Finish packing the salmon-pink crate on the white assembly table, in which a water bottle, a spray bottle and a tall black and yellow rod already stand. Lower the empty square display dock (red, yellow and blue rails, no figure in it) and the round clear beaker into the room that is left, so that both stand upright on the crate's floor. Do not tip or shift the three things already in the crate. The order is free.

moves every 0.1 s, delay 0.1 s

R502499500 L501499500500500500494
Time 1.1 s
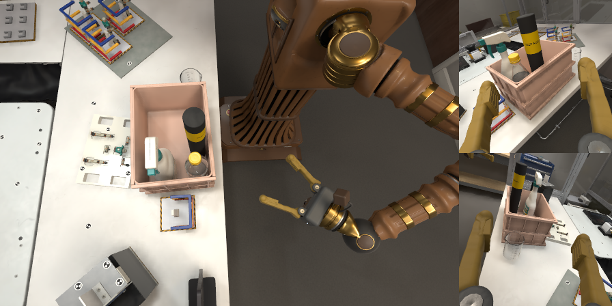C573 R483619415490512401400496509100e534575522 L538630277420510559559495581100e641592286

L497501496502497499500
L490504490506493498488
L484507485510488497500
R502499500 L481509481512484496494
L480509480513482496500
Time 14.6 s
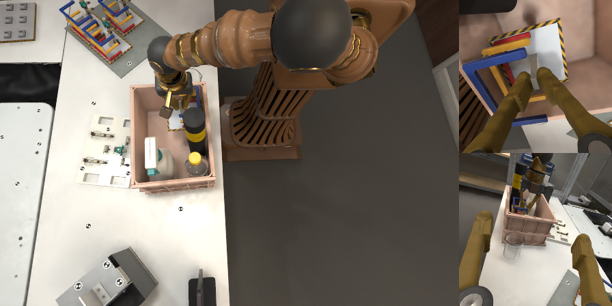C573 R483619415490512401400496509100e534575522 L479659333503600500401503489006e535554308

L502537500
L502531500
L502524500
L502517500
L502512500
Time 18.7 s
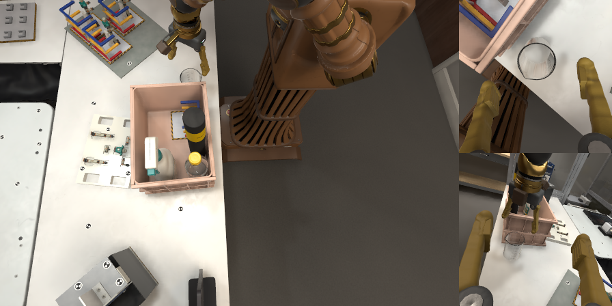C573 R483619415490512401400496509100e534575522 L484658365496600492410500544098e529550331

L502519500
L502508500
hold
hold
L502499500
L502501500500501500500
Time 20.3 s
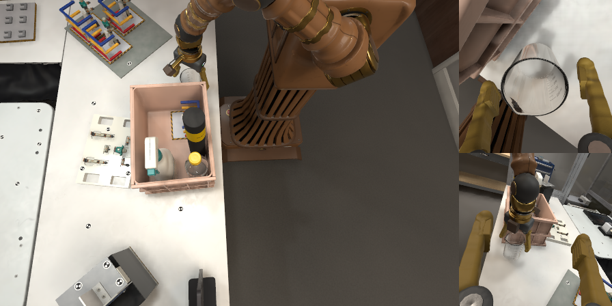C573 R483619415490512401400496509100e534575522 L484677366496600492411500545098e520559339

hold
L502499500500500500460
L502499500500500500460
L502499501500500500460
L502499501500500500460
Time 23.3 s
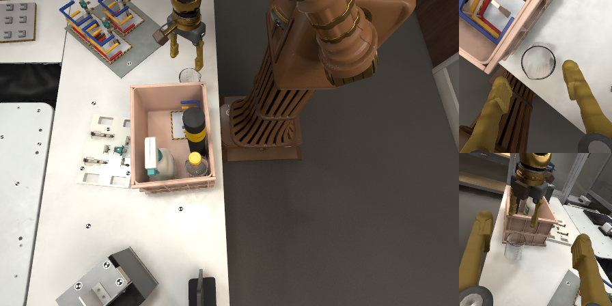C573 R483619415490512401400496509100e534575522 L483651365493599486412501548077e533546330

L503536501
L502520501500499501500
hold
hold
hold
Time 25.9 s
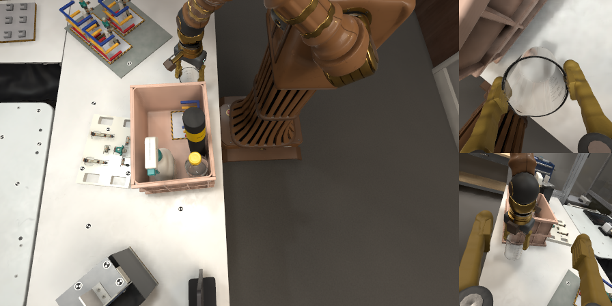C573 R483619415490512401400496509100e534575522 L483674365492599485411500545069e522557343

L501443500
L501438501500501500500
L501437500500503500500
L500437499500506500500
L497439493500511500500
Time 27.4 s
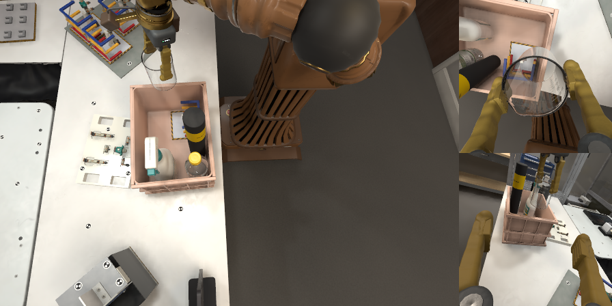C573 R483619415490512401400496509100e534575522 L467625342486599492451500587069e541551305

L476515463500517501500
L483518473500511500500
L490517484
L497511493
L501505498499500501500
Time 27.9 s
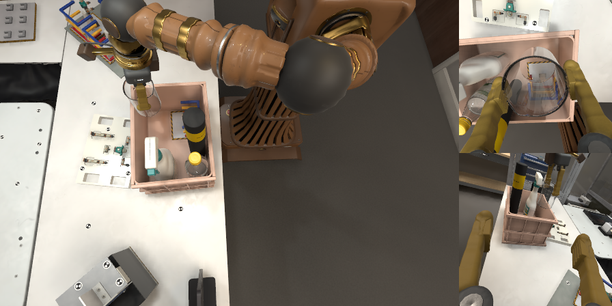C573 R483619415490512401400496509100e534575522 L457632327485599496471499596069e537561297

hold
hold
hold
L502504500
L502510500
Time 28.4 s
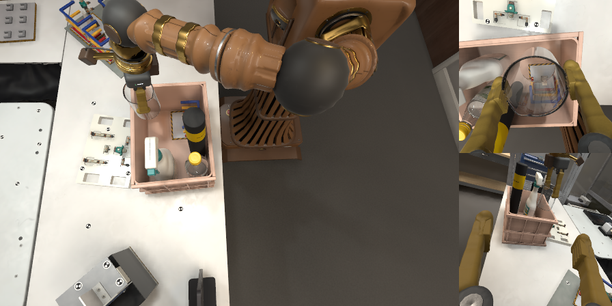C573 R483619415490512401400496509100e534575522 L457633327484599495471500596069e537561297

L502518500
L502523500
L502530500500500501500
L502535500
L503541499
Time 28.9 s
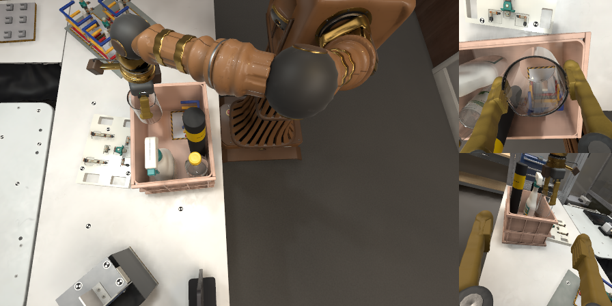C573 R483619415490512401400496509100e534575522 L457643327483598495471500596069e535563297

L502542499
L502543500
L502542500
L503540500e475524514
L503536500
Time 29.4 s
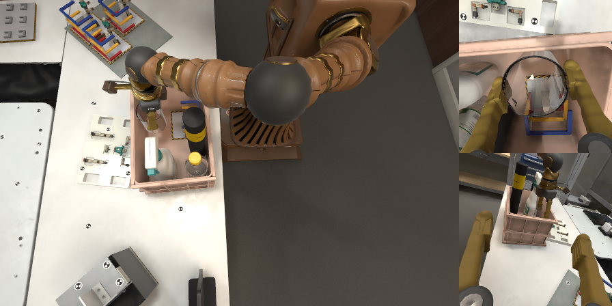C573 R483619415490512401400496509100e534575522 L457664327483599495471500596069e528571298

L503530500
L502524500
L502518500
L502512500
L502507500
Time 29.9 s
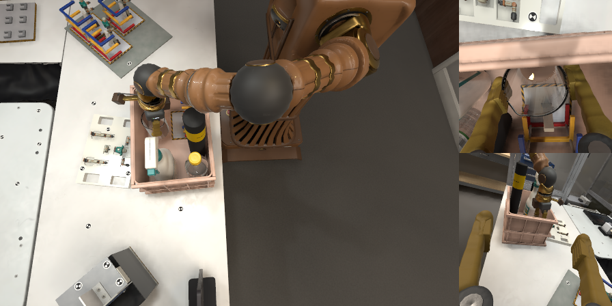C573 R483619415490512401400496509100e534575522 L457675327483598495471500596069e525575300

hold
hold
hold
L502500499500500500517
hold
hold
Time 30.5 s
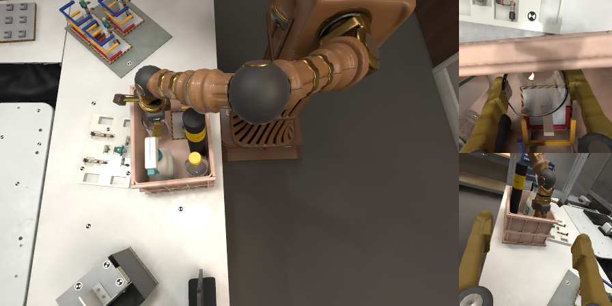C573 R483619415490512401400496509100e534575522 L457676327483598495471500596069e524576300

hold
L503497500
L503489500
L502478500
L502462500
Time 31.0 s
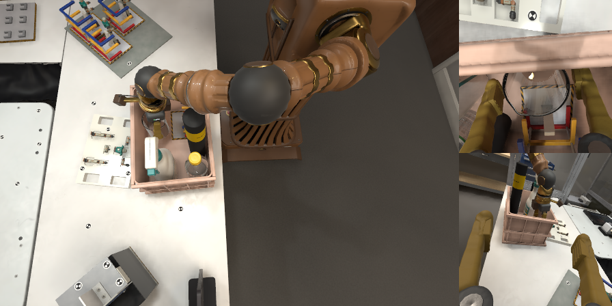C573 R483619415490512401400496509100e534575522 L457675326483598495471500596086e525575299

L502450501
L502441501500501501500
L503438503500503502500
L505440509499507506500
L508445517499512511500
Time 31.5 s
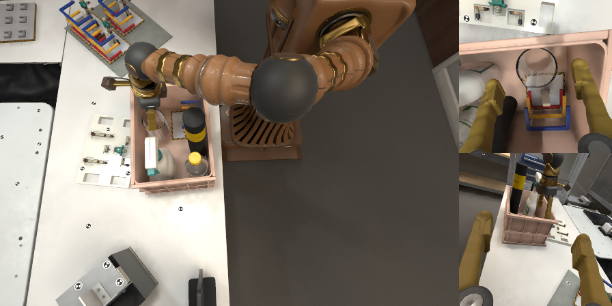C573 R483619415491512401400496509100e534575522 L457654327482598496472499596086e532567297

L512455527499515514500
L515466534499516514500
L517478541499516514500
L518488545499516514500
L519495547499515514500
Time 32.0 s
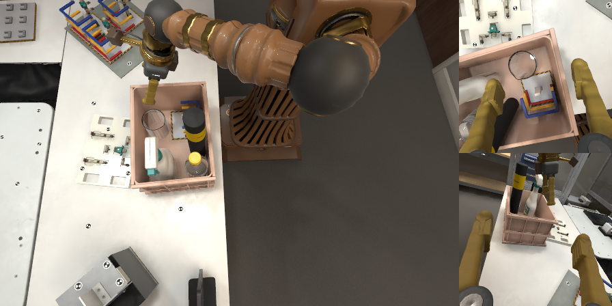C573 R483619415491512401400496509100e534575522 L461636339463593500493498600086e542557296

L519499547500514514500
L517501540500512511500
L514502530501509507500
L509501517
L506500508
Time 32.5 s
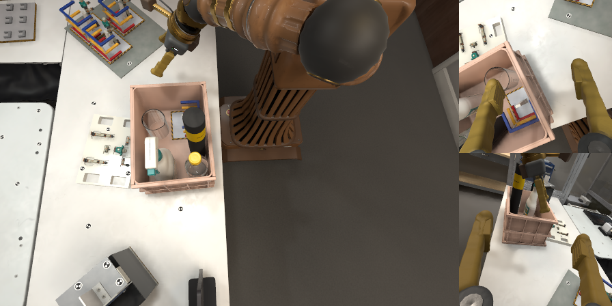C573 R483619415490512401400496509100e534575522 L467635358447585507514500599086e543550303

hold
hold
hold
hold
hold
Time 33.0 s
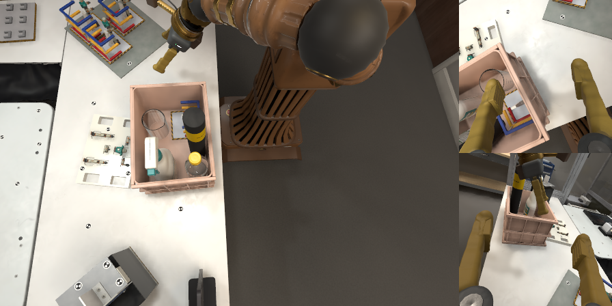C573 R483619415490512401400496509100e534575522 L468635360447584508515500599086e543550304

hold
hold
hold
hold
hold
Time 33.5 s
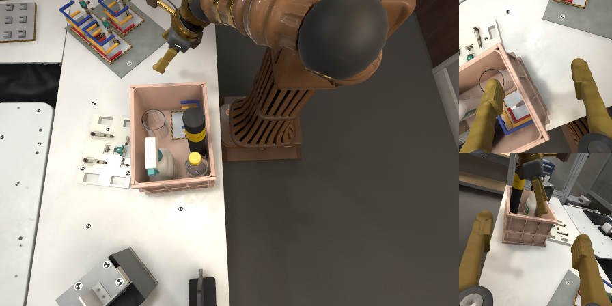C573 R483619415490512401400496509100e534575522 L468635360447584508515500599086e543550304

done
